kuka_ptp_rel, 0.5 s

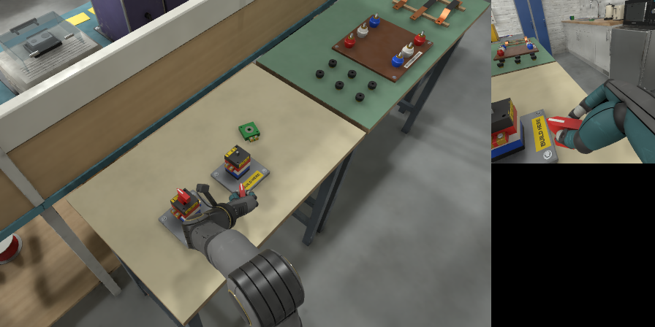R joints 4 13 -8 128 101 -56 17, 412 -242 92, 58 -52 -63, -66 -75 0, 2, tips 12 27 104, 13 48 106, 6 37 54. Torso joints 529. Base. Camera 62 131 950, 39 -42 -82, -72 -69 1

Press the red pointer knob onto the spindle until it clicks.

PTP_REL {A1 11.95, A2 -0.18, A3 -7.24, A4 -10.10, A5 -32.88, A6 36.10, A7 -1.51}
GRIP(0.0)
SET_middle({middle_x 0.0, middle_y 1.1, middle_z -1.2})
